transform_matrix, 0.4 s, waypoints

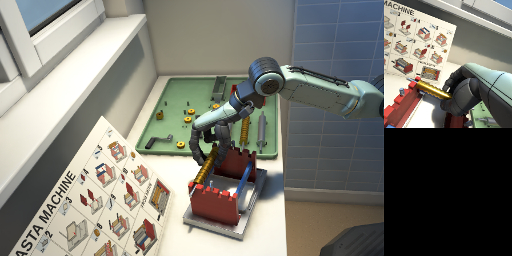R 359 547 120, -14 23 -96, 87 50 0, 23, tips 19 35 149, 31 76 150, 8 77 150, -14 52 68. Base. Camera -211 913 720, 70 -40 -59, -56 -82 -11
matrix: -0.480 0.866 -0.136 0.359 0.834 0.499 0.235 0.547 0.272 -0.001 -0.962 0.120; gripper: 0.023; thumb: 0.019 0.035 0.149; index: 0.031 0.076 0.150; middle: 0.008 0.077 0.150; ring: -0.014 0.052 0.068
base: 0.000 0.000 0.000

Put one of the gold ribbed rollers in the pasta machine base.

matrix: -0.480 0.866 -0.136 0.361 0.834 0.499 0.234 0.541 0.271 -0.001 -0.963 0.141; gripper: 0.031; thumb: 0.019 0.030 0.149; index: 0.031 0.080 0.150; middle: 0.008 0.080 0.150; ring: -0.014 0.051 0.070
